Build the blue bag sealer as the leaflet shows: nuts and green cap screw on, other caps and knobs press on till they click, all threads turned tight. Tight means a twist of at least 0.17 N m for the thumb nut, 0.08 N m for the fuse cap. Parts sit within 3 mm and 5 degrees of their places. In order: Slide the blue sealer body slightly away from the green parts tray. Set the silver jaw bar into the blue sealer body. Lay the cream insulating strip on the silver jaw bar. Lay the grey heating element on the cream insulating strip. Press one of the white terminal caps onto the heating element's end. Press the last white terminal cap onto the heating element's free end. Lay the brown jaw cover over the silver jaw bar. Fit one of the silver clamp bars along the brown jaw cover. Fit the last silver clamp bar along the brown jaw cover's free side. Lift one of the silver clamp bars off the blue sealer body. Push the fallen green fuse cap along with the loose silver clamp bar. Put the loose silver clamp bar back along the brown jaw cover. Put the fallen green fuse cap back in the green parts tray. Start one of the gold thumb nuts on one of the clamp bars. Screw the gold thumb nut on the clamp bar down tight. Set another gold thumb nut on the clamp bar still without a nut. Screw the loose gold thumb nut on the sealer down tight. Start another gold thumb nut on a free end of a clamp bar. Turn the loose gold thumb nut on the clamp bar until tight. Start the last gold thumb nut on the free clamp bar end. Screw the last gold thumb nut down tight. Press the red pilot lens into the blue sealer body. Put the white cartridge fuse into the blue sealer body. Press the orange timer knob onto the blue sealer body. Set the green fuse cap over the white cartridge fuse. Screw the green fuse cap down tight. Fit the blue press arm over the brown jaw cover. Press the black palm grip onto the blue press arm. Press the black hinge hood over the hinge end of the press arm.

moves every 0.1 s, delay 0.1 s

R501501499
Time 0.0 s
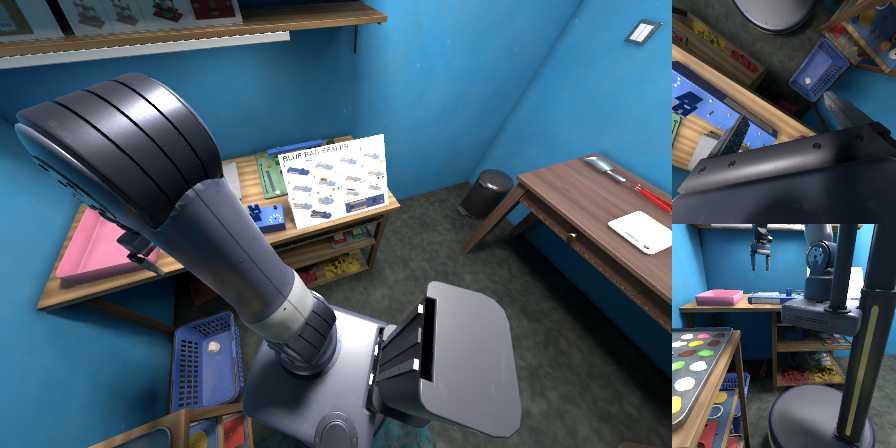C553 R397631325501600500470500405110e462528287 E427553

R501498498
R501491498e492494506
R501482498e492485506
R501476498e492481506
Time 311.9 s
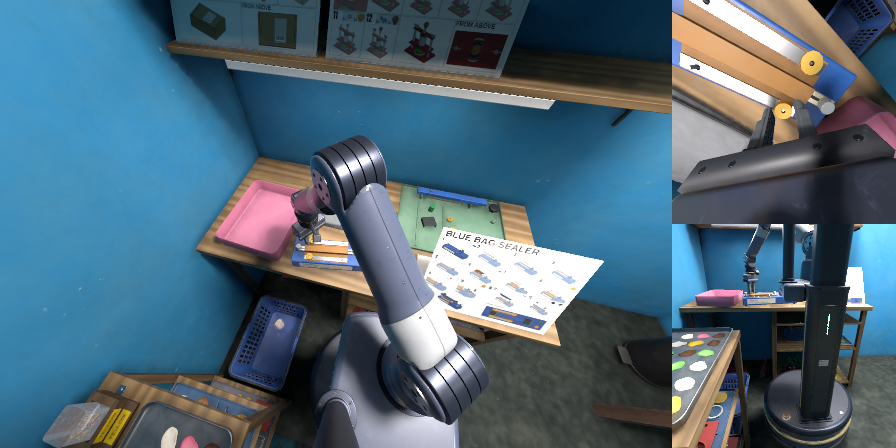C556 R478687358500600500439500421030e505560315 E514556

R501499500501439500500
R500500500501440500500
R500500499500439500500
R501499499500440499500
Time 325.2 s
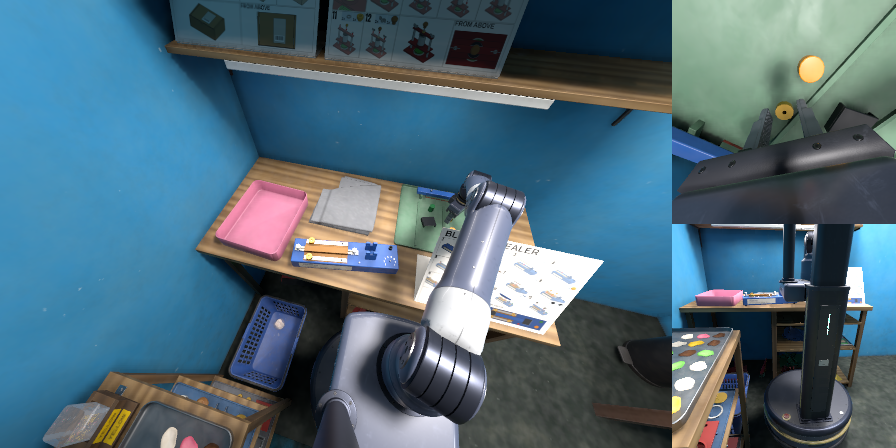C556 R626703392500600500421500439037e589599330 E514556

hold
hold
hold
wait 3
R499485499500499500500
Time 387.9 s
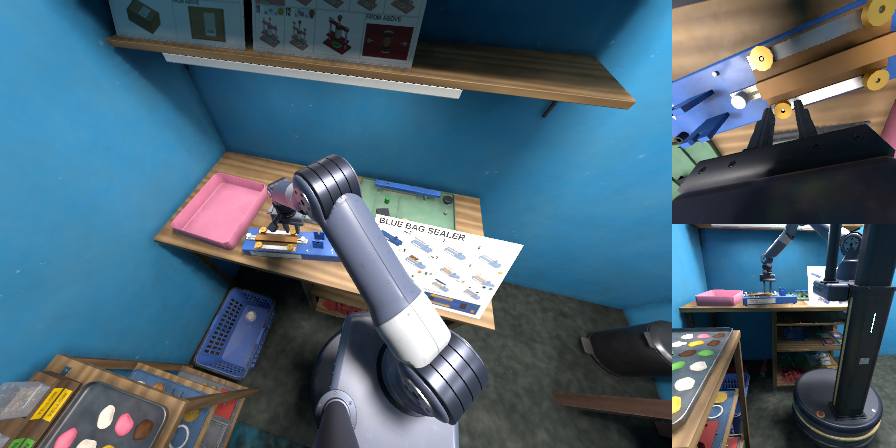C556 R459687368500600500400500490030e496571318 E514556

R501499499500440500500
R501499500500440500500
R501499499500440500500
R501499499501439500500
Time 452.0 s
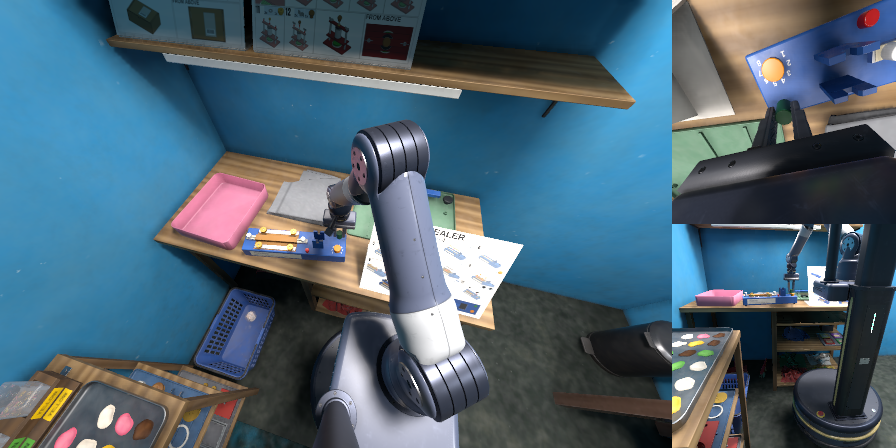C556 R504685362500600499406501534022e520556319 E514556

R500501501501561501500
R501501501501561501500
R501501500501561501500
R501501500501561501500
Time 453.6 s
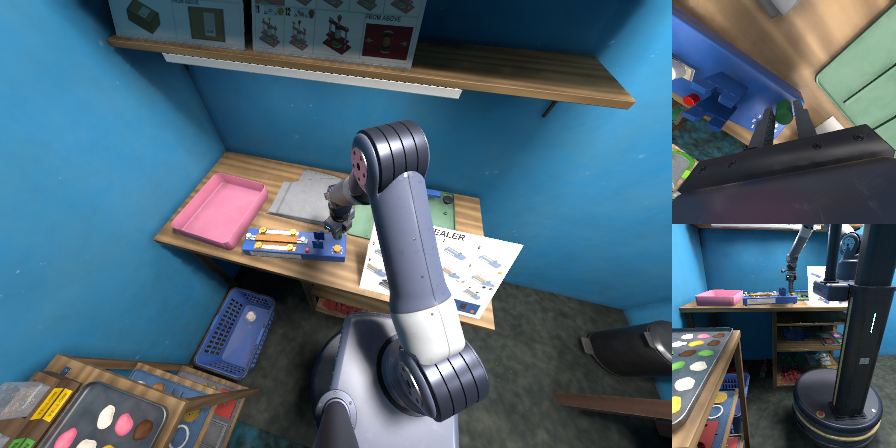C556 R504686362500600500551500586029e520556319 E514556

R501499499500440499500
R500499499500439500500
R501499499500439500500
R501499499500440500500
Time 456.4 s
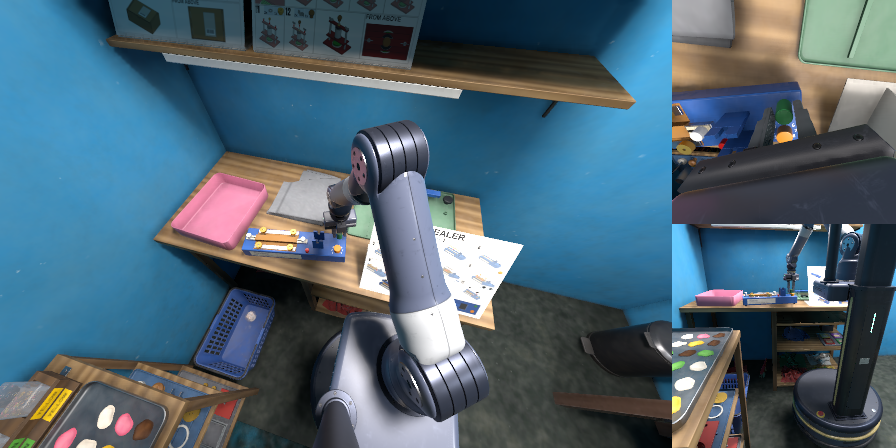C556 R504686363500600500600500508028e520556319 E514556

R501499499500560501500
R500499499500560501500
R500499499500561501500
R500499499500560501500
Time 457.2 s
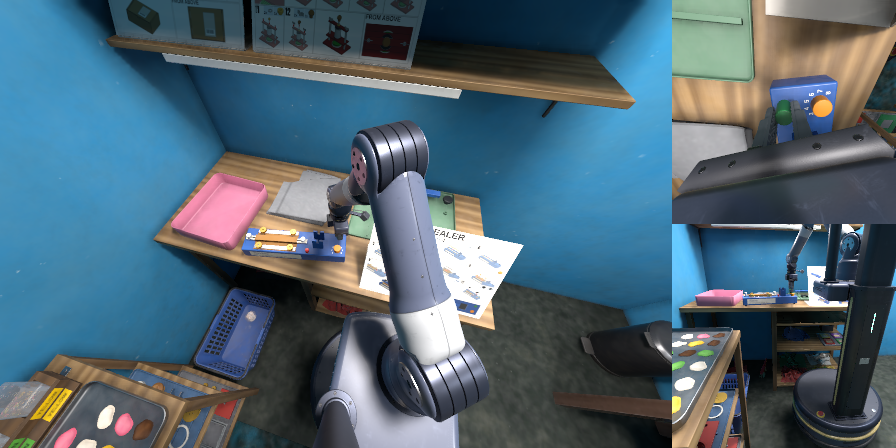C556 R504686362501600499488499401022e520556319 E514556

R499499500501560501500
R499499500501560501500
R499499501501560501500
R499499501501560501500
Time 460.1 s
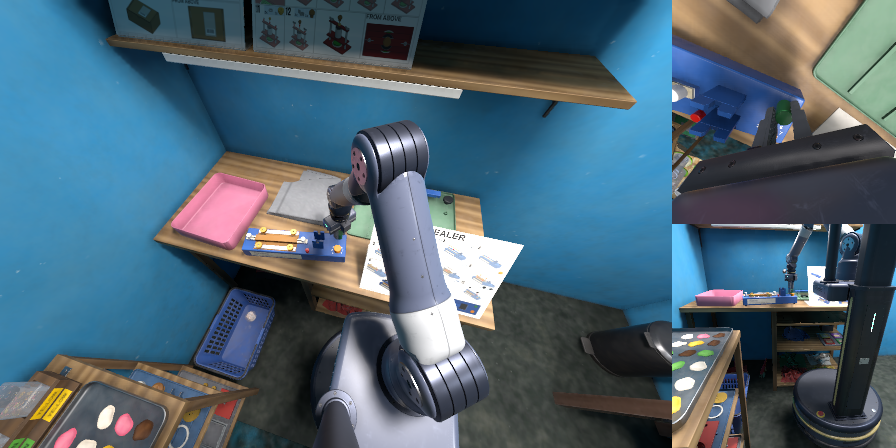C556 R505686362500600500568500573026e520556319 E514556

R500499499501440500500
R500500499500440499500
R501500499500439499500
R501499499500439500500
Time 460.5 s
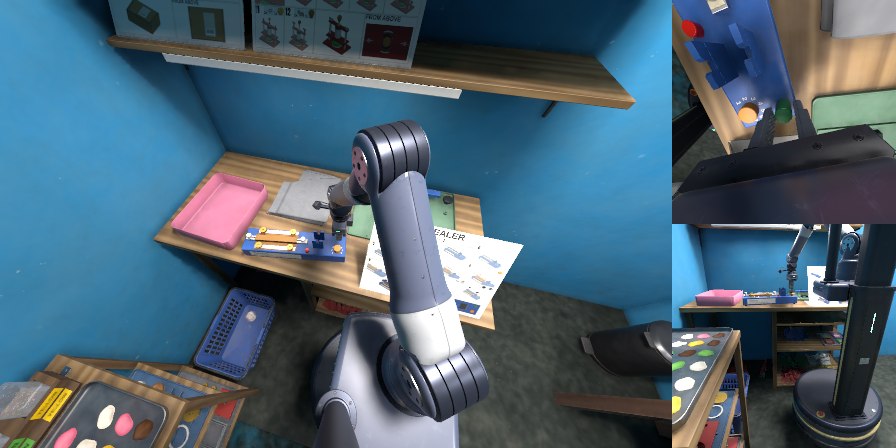C556 R504685363500600500486500599029e520556319 E514556

R501499499500440500500
R500499499500440500500
R500500499500440500500
R501499499500439500500
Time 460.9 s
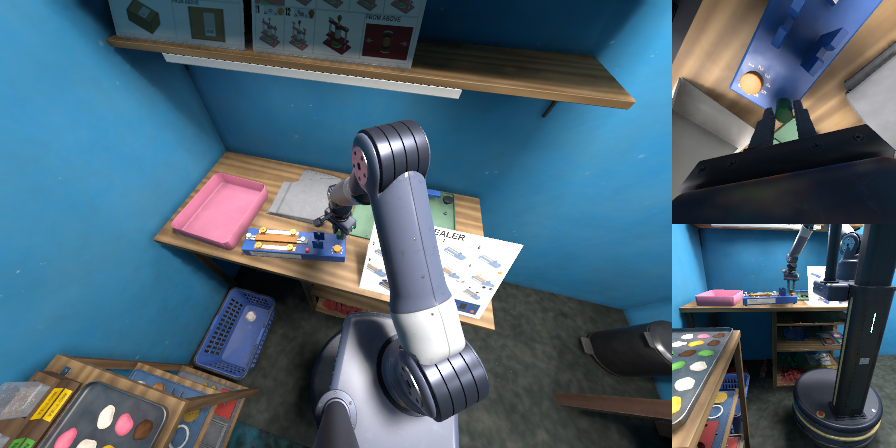C556 R504685363500600500414500551029e520556319 E514556

R501499499501440499500
R501499499501441499500
R501499499500440500500
R501499499500440500500
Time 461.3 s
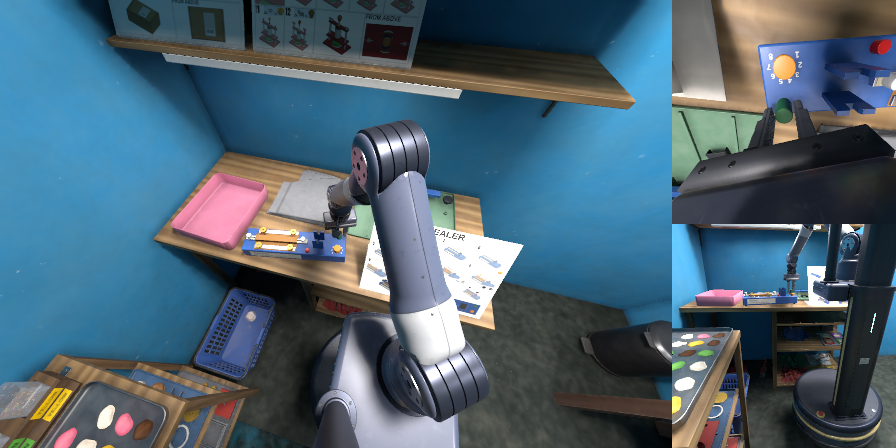C556 R504685362500600500407500464029e520556319 E514556

R501499499500440500500
R500499499500440499500
R501500499500440499500
R501500499500439500500
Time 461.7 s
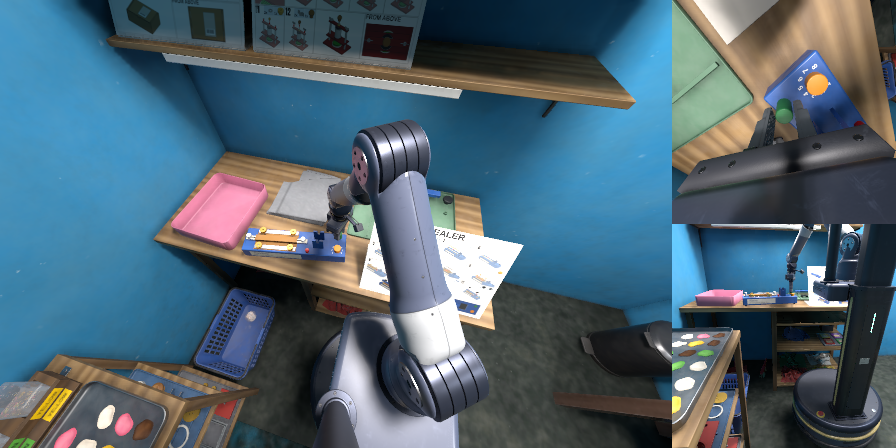C556 R504685362500600500470500405029e520556319 E514556

R501499499500439500500
R501499500501440500500
R500499499501440500500
R501499499500440500500
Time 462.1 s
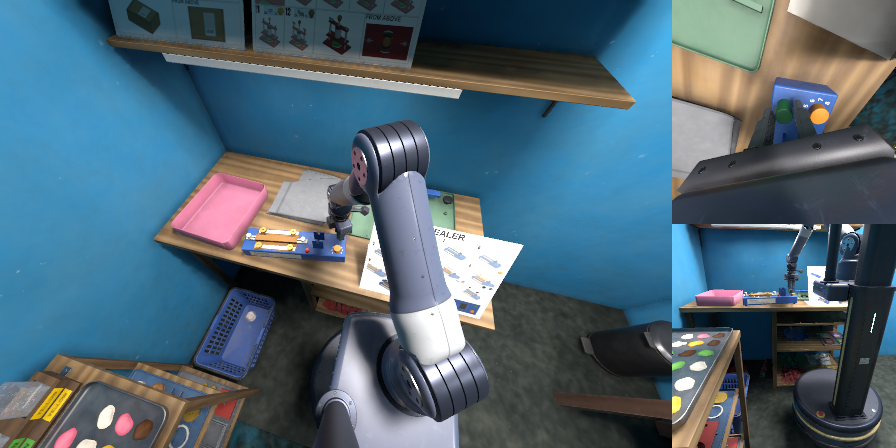C556 R504686363500600500556500417029e520556319 E514556

R501499499500440500500
R501499499500440500500
R501499499501444500500
R501499500501465500500
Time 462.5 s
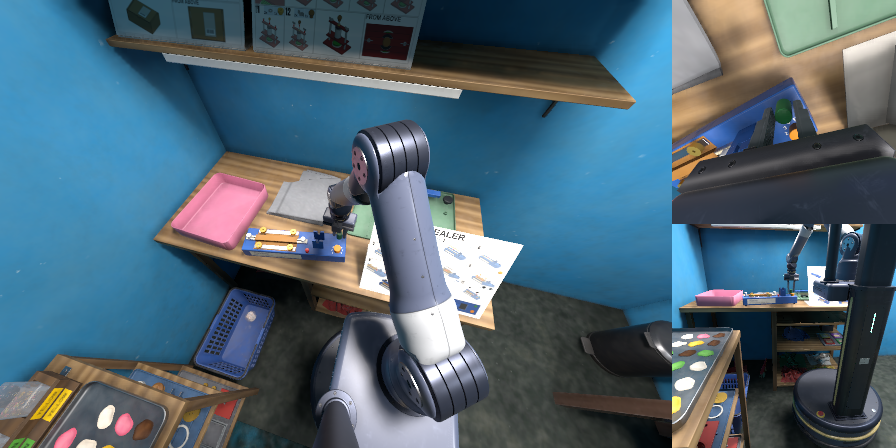C556 R504685362500600499600500492029e520556319 E514556

hold
R501499499500498500500
hold
hold
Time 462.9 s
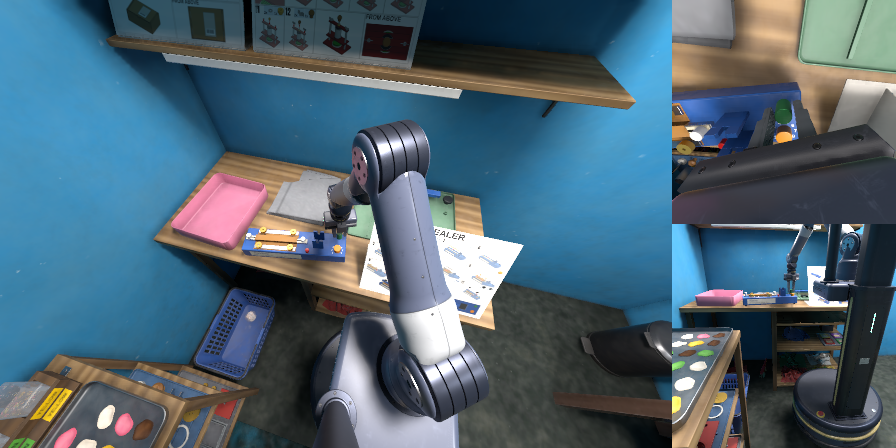C556 R505685363500600500599500513029e520556319 E514556

hold
hold
R500500499
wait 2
R501500500
hold
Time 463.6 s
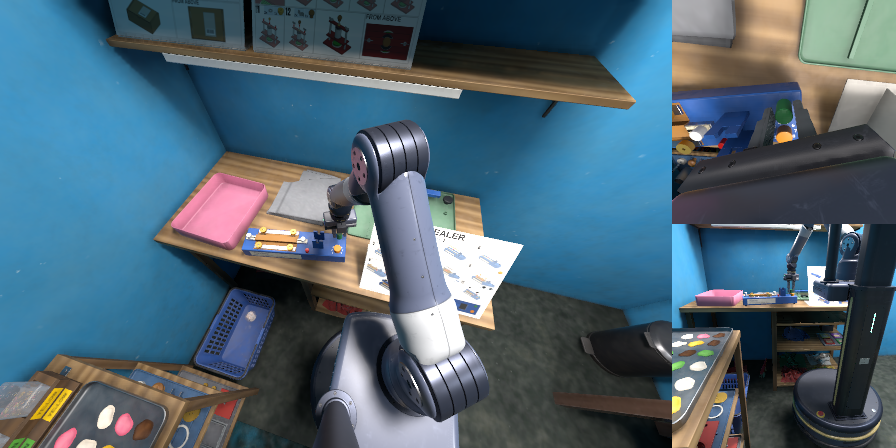C556 R504686362500600500599500513029e520556319 E514556

R501499499
R501499499500514500471
R501499499500537500500
R501499499500554500500
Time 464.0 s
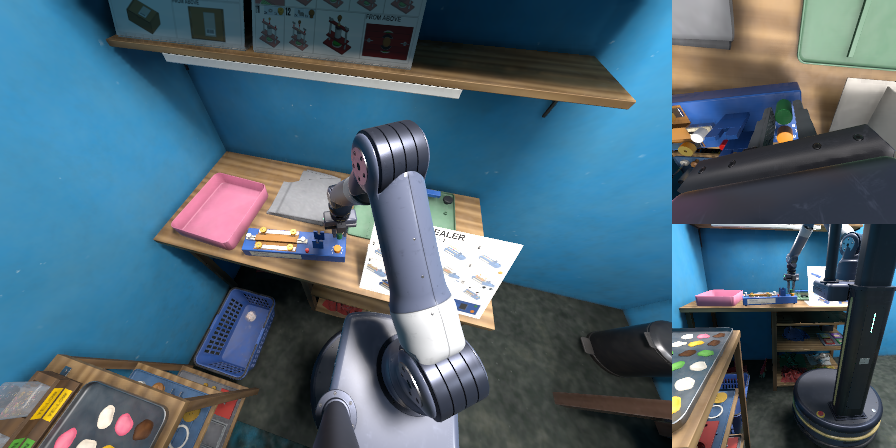C556 R504686363500600500600500497023e520556319 E514556

R501499499500560500500
R501499499500560501500
R501499499500560501500
R500499499500560501500
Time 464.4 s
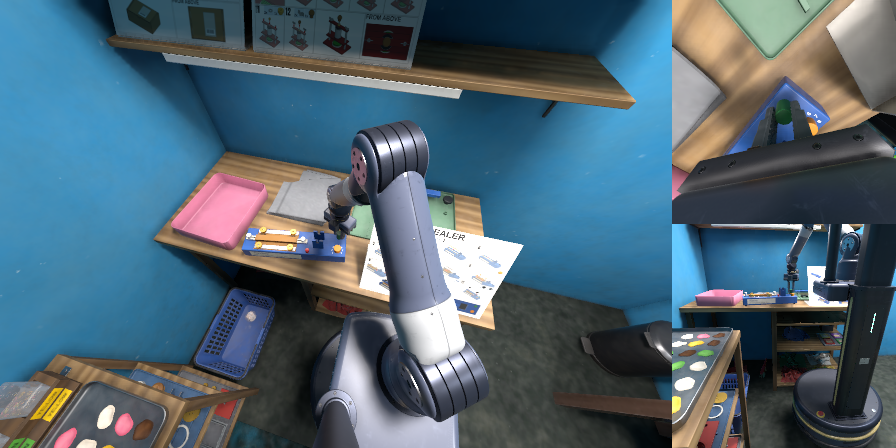C556 R505686362500600500562500421022e520556319 E514556

R500499499500561501500
R500499499500561501500
R500499500500560501500
R500499500500560501500
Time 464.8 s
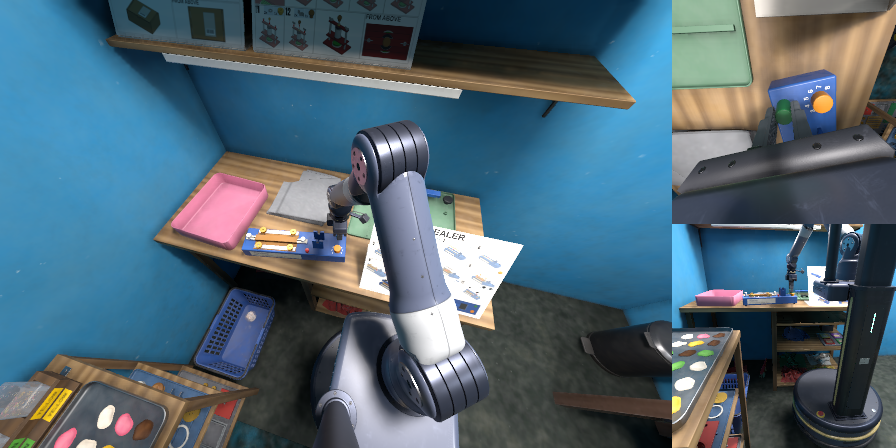C556 R505686362500600499477500403022e520556319 E514556

R500498500501561501500
R500498500501561501500
R501498500501560501500
R501498500501560501500
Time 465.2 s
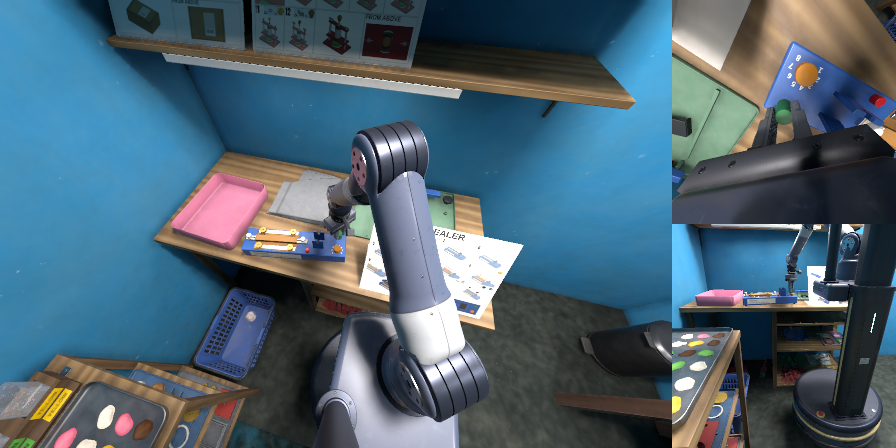C556 R504686362500600499409500458022e520556319 E514556

R501498500501560501500
R501498500501561501500
R501498500501560501500
R501498500501560501500
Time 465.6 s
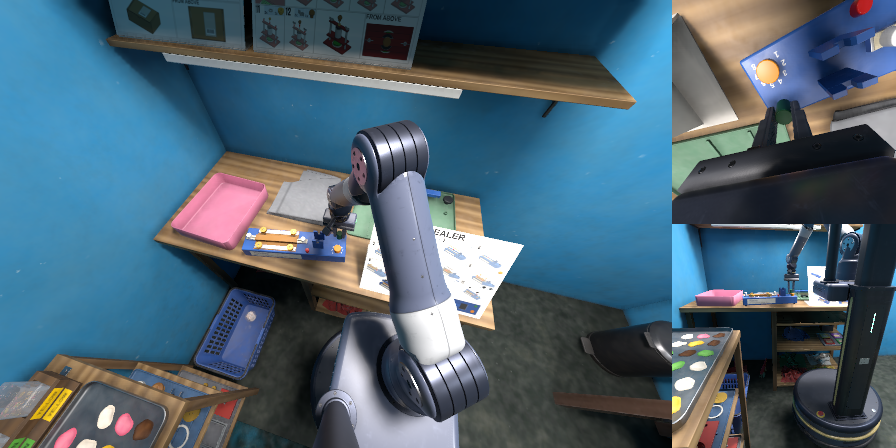C556 R504686362500600500410500544022e520556319 E514556

R501498500501561501500
R501498500501560501500
R501498500501561500500
R502498500501560500500
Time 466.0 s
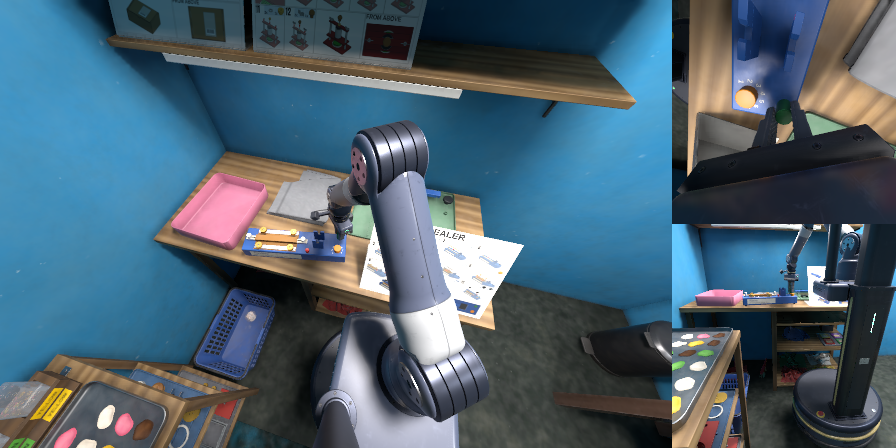C556 R504686362500600499479501598022e520556319 E514556

R502498500501560500500
R502498500501560500500
R502498500501560500500
R501498499501547500500
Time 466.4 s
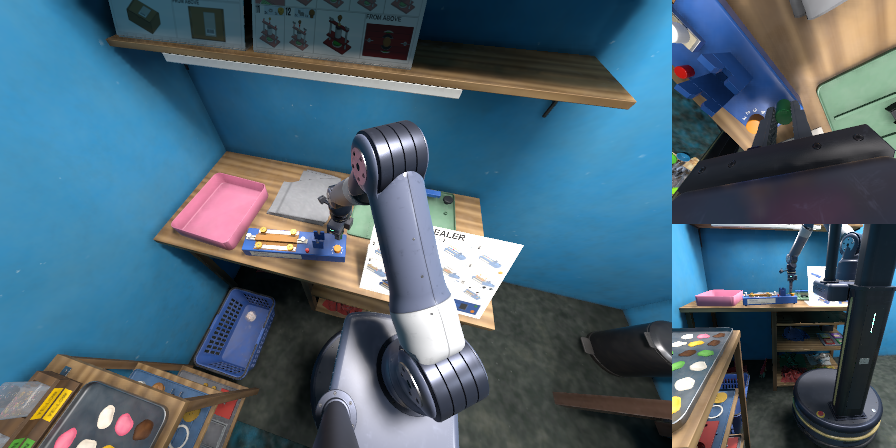C556 R504686362500600500563500577022e520556319 E514556

R501498499501523500500
hold
hold
R501498499501475500510
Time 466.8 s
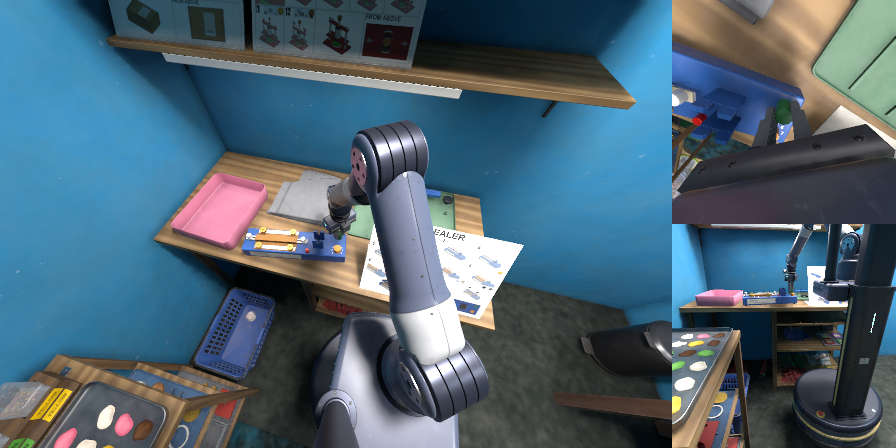C556 R504686362500600500584500554022e520556319 E514556

R501498499501450500507
R501498499501440500500
R501499499500440499500
R501499499500440499500
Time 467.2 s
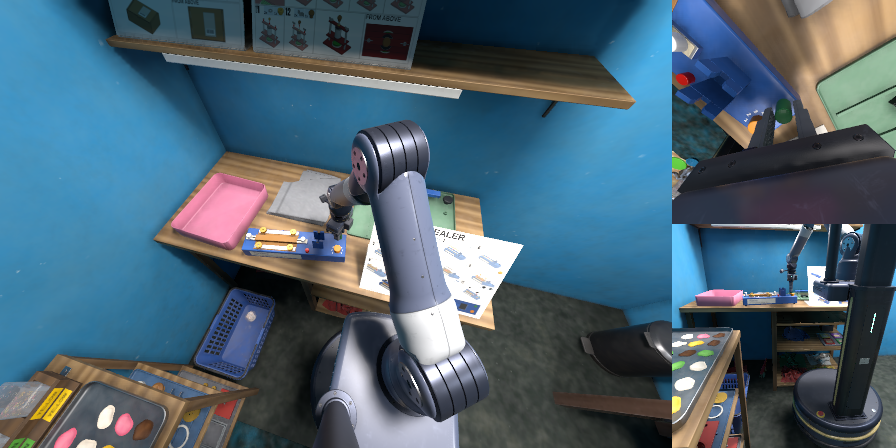C556 R504686363500600500530500595029e520556319 E514556

R501499499500440500500
R501499499500439500500
R501500499501440500500
R500500499500440500500
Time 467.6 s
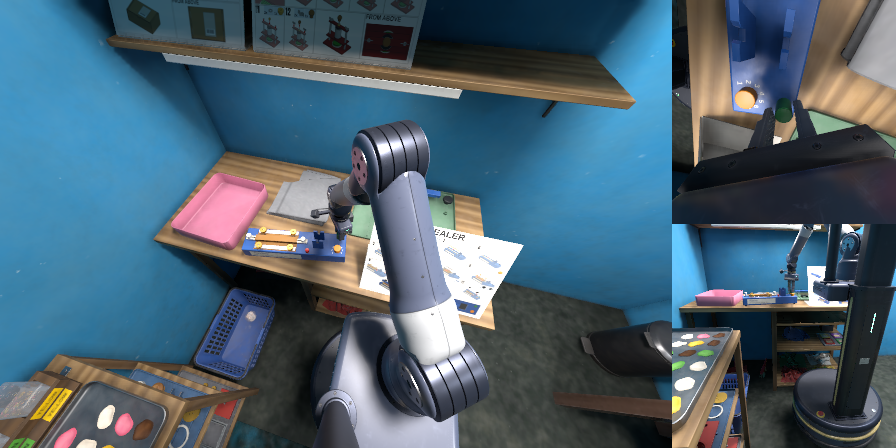C556 R504686363500600500444500583029e520556319 E514556

R501499499500440500500
R501499499500440500500
R501499499500440500500
R500499499500440499500
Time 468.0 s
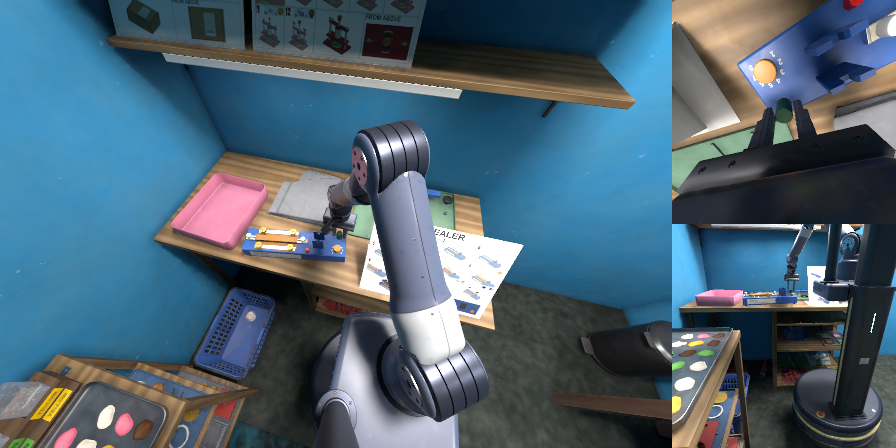C556 R504686362500600500400500508029e520556319 E514556

R501499500501440500500
R501499500501439500500
R501499499500440500500
R500499499500440499500
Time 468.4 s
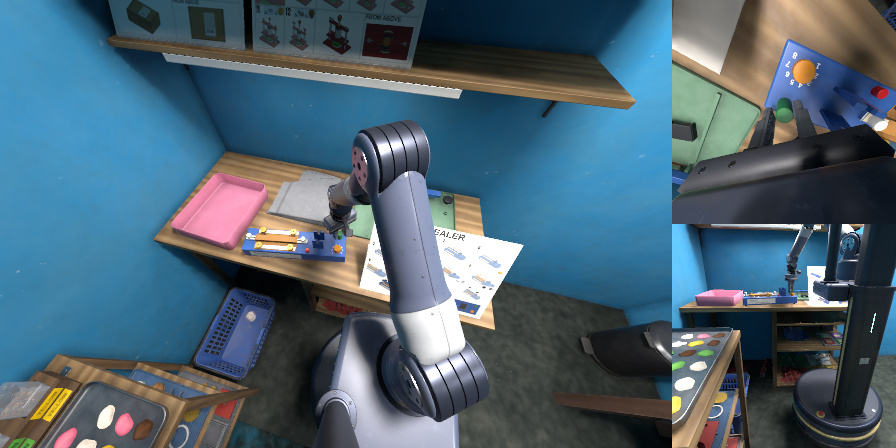C556 R505686363500600500432500427029e520556319 E514556

R501499499500440499500
R501499499500439500500
R501500499500440500500
R501500499501440500500
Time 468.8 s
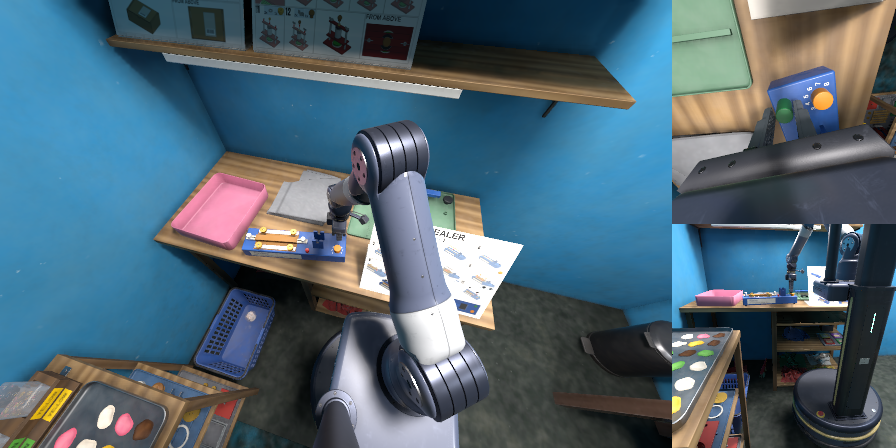C556 R504686363500600499514499401029e520556319 E514556

R500499499501439500500
R501498499500440500500
R501499499500440499500
R501499499500440500500
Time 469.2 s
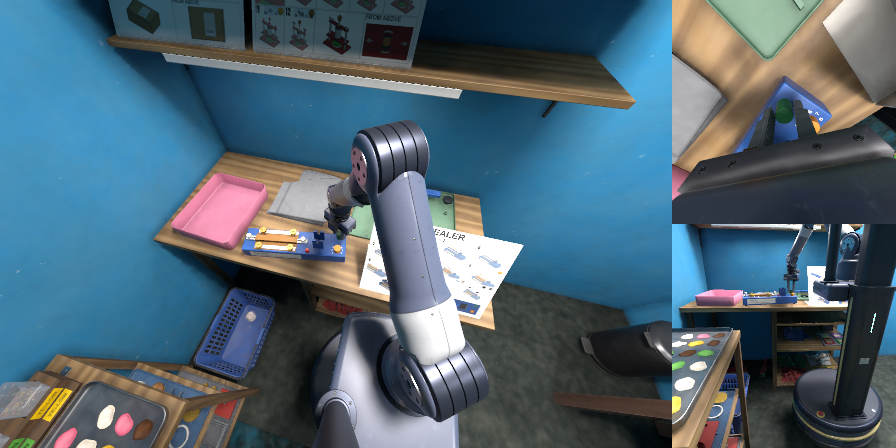C556 R505686363500600500586500449029e520556319 E514556

R500499499500444500500
R501499500501464500500
R501500499501487500500
R501499499500498500500
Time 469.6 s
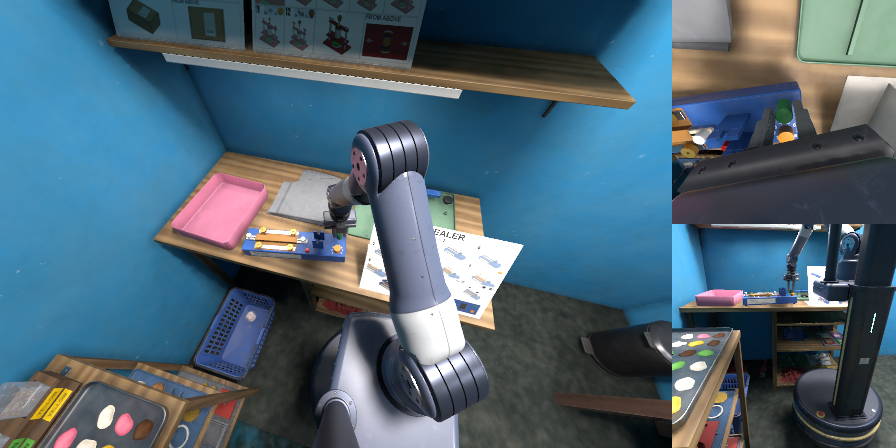C556 R504686363500600500599500512029e520556319 E514556

R501499499
hold
R501499499500504500471
R501499499500525500500
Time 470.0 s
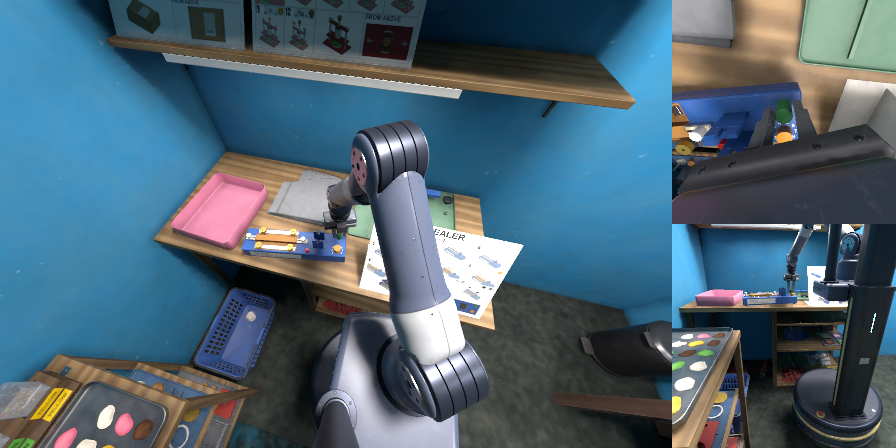C556 R504686362500600500599500512029e520556319 E514556

R501499499500548501500
R501499500500558501500
R501499500500560500500
R501499499500561500500
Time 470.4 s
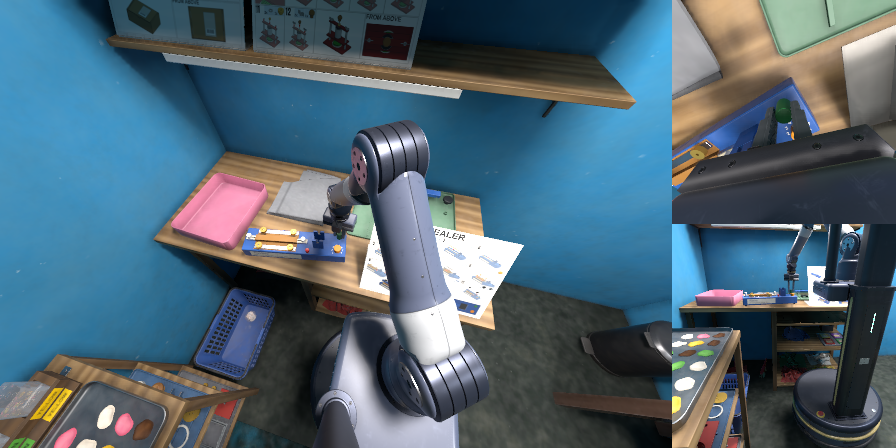C556 R505686362500600499584499446022e520556319 E514556

R501499500500560501500
R501499500500560501500
R501499500500560501500
R501499500500560500500
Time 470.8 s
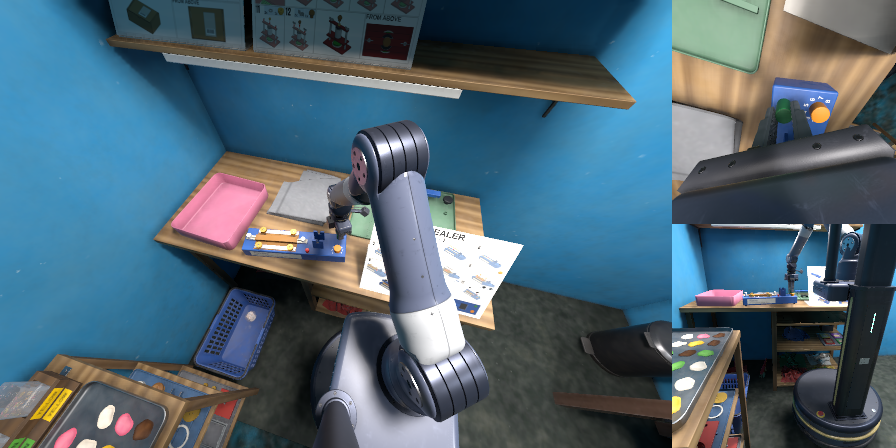C556 R505686362500600499510499401022e520556319 E514556

R501499500500560500500
R501499500501561501500
R500499500501561501500
R500499500500561500500
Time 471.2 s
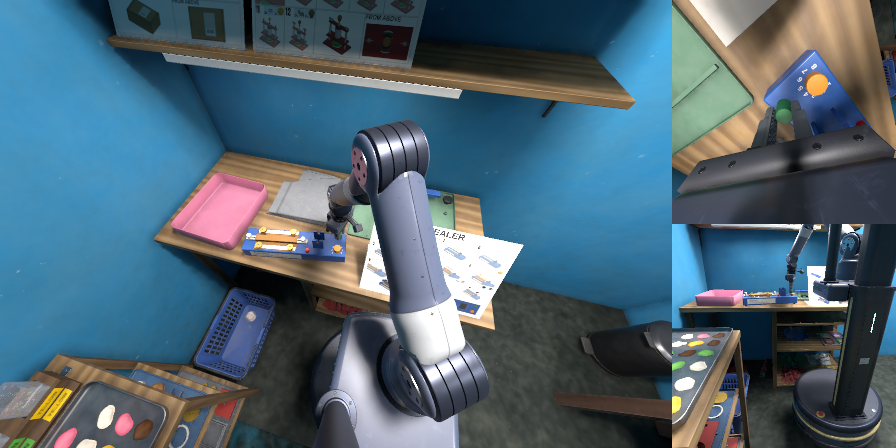C556 R504686362500600500429500429023e520556319 E514556

R501499500500561500500
R501499500500562501500
R501499499500563501500
R501499499500562501500
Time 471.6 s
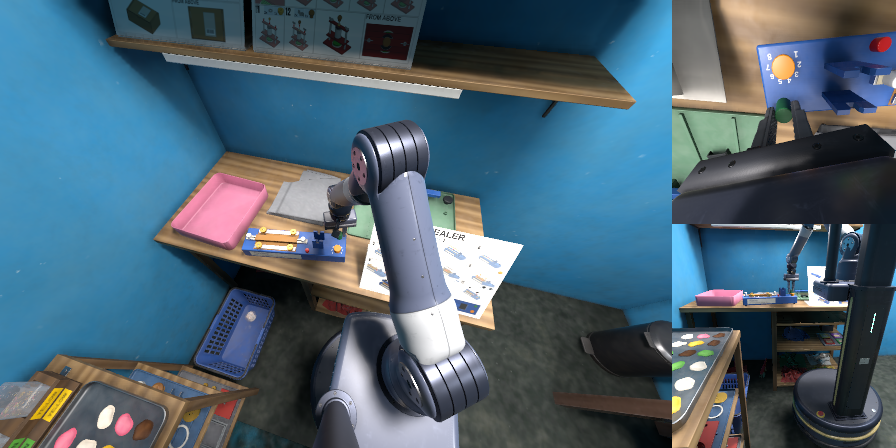C556 R504686363500600500400500499023e520556319 E514556

R501499499500562500500
R501499499500562501500
R501499499500562501500
R501499499500562501500
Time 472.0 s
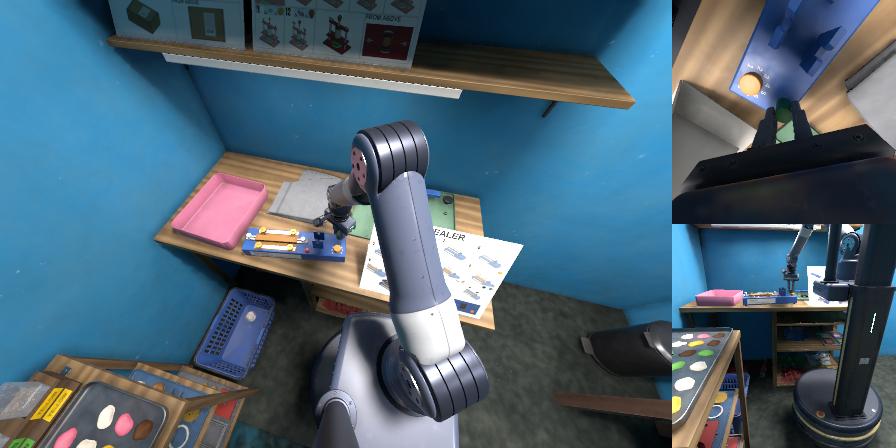C556 R505686363500600500446500584022e520556319 E514556

R500499499500562500500
R500499500501562500500
R500500500501562501500
R501500500501562501500
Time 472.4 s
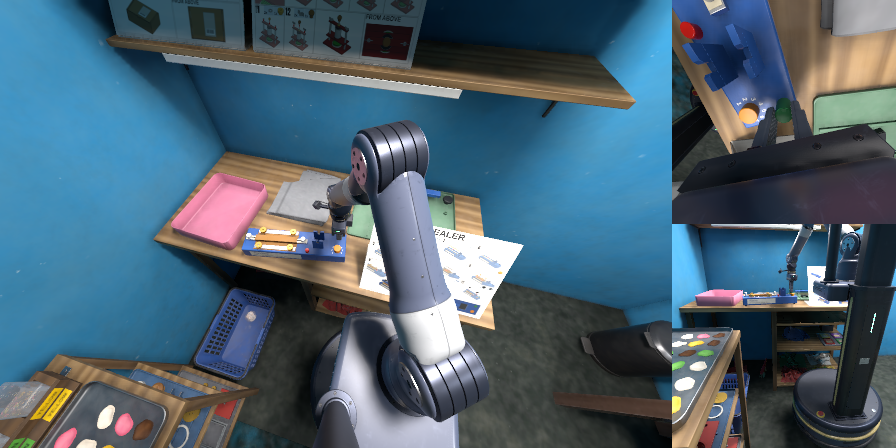C556 R504686362501600500532500595023e520556319 E514556

R501500500500558500500
R501499500500537500500
hold
hold
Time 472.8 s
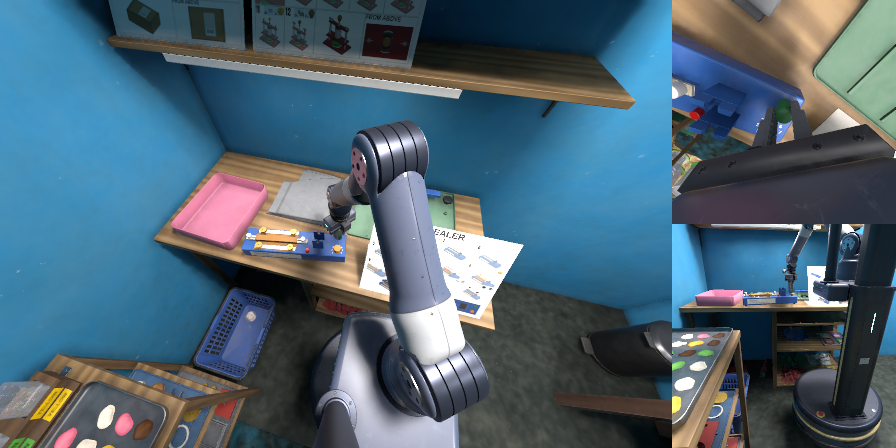C556 R504686363500600500583500556022e520556319 E514556

hold
R501499499501478500510
R501499499501454500507
R501499499500444499500
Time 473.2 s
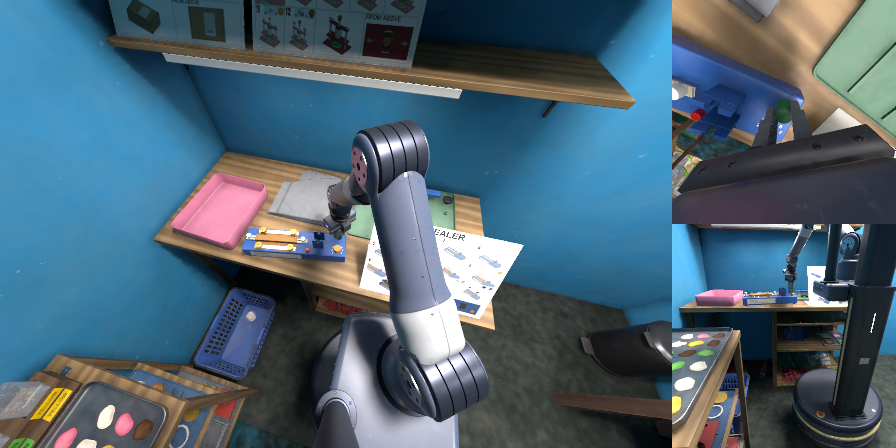C556 R504686363500600500569500572029e520556319 E514556

R501500499500443499500
R500500499500443500500
R501499499500443500500
R501499499500443500500
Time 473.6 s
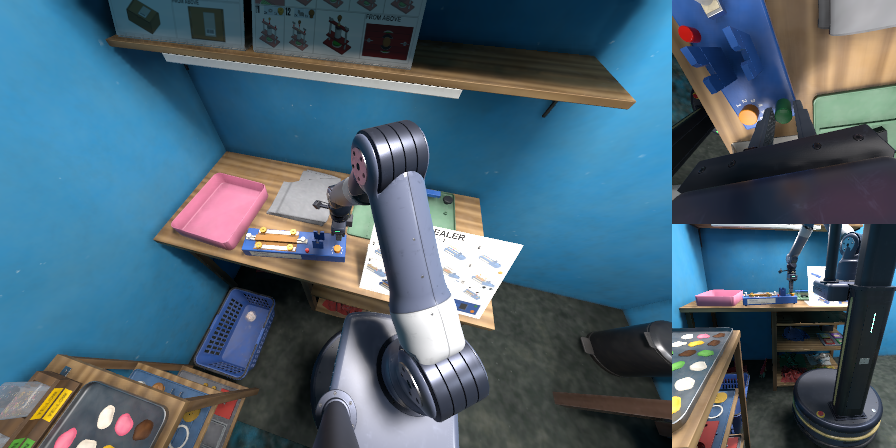C556 R504686363500600500491500600029e520556319 E514556

R501499499500442500500
R501499499500442500500
R501499499500443500500
R501499499500444500500
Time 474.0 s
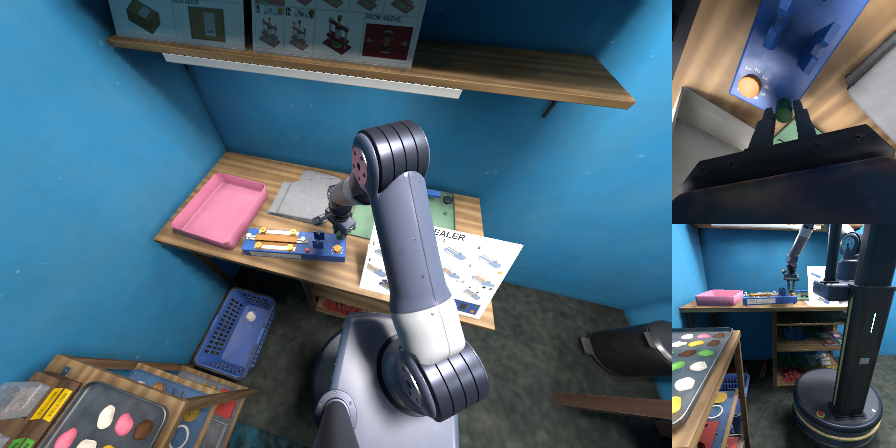C556 R504686362500600500419500559029e520556319 E514556

R500500500501447500500
R500500500501466500500
R501499499
hold
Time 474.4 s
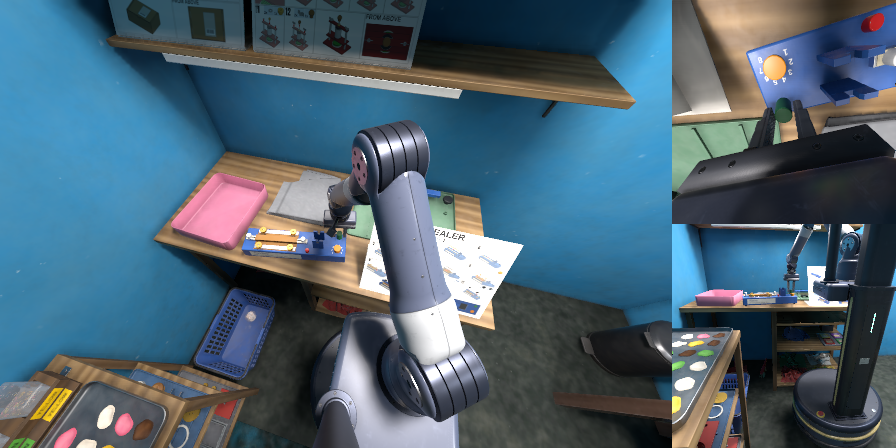C556 R504686363500600500400500501029e520556319 E514556

R501499499500500500500
hold
R501499499500504500472
R501499499500524500500
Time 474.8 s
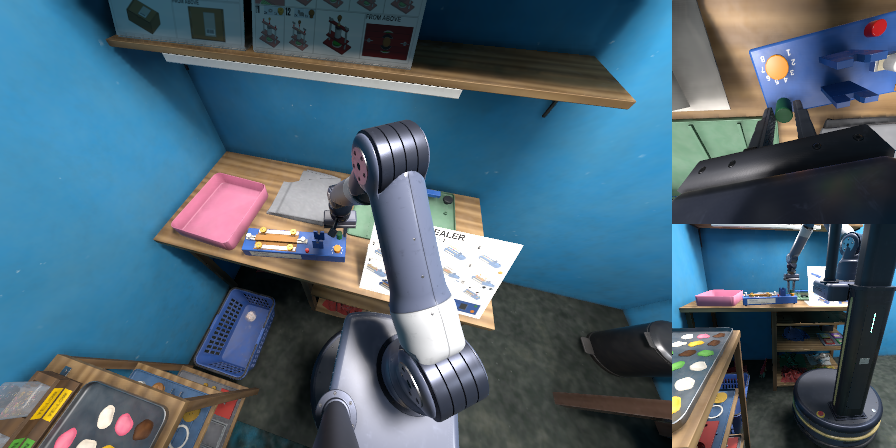C556 R504686363500600500400500503025e520556319 E514556

R501499499500546500500
R501499499500557501500
R501499499500560501500
R501499499500560501500
